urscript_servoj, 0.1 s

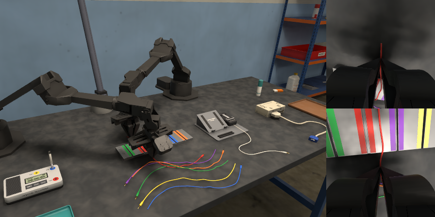R joints 43 58 35 10 83 51, 473 -36 15, -8 17 -98, 16 97 15, 0. L joints 65 47 58 -8 72 72, 324 -29 14, 15 -1 -99, -9 100 -2, 0. Camera 1057 -474 539, -70 57 -42, 62 78 3
servoj([0.7501, 1.0199, 0.6158, 0.1771, 1.4485, 0.8907]) # right
rq_move(255) # right
servoj([1.1307, 0.8148, 1.0080, -0.1335, 1.2496, 1.2592]) # left
rq_move(255) # left

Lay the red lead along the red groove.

servoj([0.7501, 1.0199, 0.5659, 0.1773, 1.4967, 0.8960]) # right
servoj([1.1291, 0.7962, 1.0019, -0.1134, 1.2617, 1.2341]) # left
rq_move(253) # left
